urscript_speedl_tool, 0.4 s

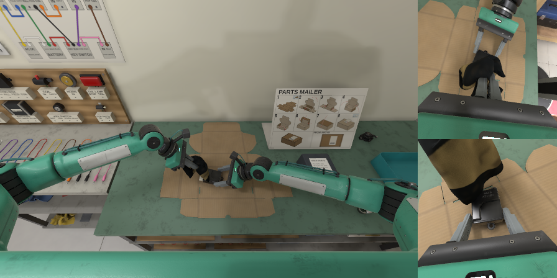R 45 711 374, -72 67 19, 26 -1 97, 63. L -56 600 367, 62 79 -1, 0 -1 -100, 3. Base. Head 0 50. Camera 739, 0 77 64, 100 0 0

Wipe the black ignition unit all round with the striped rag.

speedl(in_tool([0.000, 0.000, 0.000, 0.01, 0.00, 0.00]), a=5) # right
rq_move(57) # right
speedl(in_tool([0.000, 0.000, 0.000, 0.00, 0.00, 0.00]), a=5) # left
rq_move(249) # left
set_base([0.000, 0.000, 0.000])
set_head([0.00, 0.00])
